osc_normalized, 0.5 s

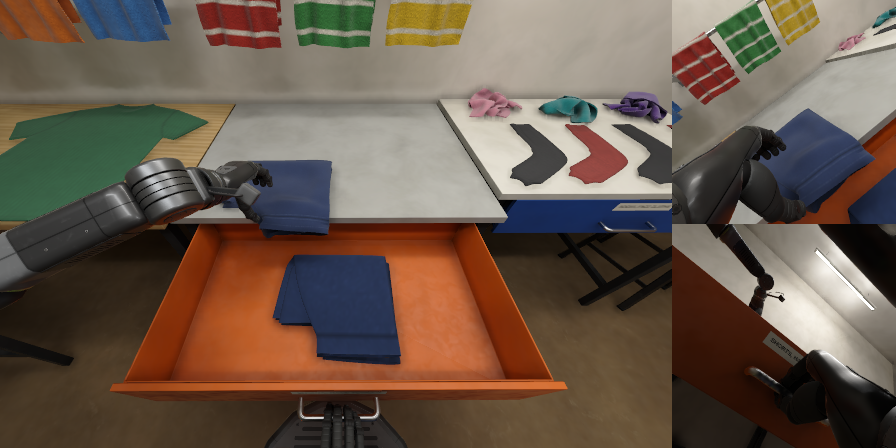R 192 9 39, 95 -1 -32, 32 0 95, 0, tips 15 42 123, 20 50 124, 5 46 122, -12 50 121, -26 58 108. L 547 167 271, 27 -15 -95, -94 15 -30, 75, tips 15 -2 124, 21 -92 125, 4 -91 125, -13 -92 121, -27 -93 108. Base. Head 0 40. Camera 151 1 642, 66 0 -75, 0 -100 0

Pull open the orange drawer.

[-0.063, -0.003, -0.003, 0.000, 0.000, 0.000, 1.00, -0.007, 0.022, -0.019, 0.000, 0.000, 0.000, 0.000, 0.000, 0.000, 0.000, 0.000, 0.000, -0.019, 0.032, 0.013, 0.007, 0.002, -0.004, 0.000, 0.000, 0.000, -0.55, 0.000, 0.000, 0.000, 0.000, 0.000, 0.000, 0.000, 0.000, 0.000, 0.000, 0.000, 0.000, 0.000, 0.000, 0.000, 0.003, 0.001, 0.000, 0.000, 0.000]
